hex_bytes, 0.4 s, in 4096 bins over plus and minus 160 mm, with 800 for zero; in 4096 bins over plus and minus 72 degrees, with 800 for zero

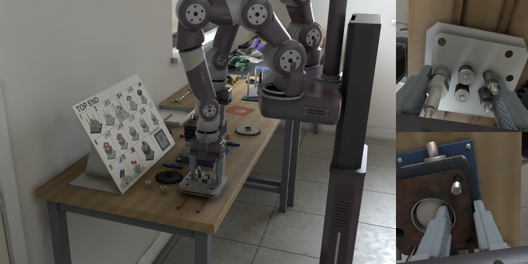R 66 558 1528, 1 100 0, 94 -1 -34, 32. L 31 647 1287, 1 100 0, -94 1 35, 77. Base. Camera 694, 0 36 93, 100 0 0

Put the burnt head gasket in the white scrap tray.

8007FE7D0800800800A898008008008008008004AD800800800
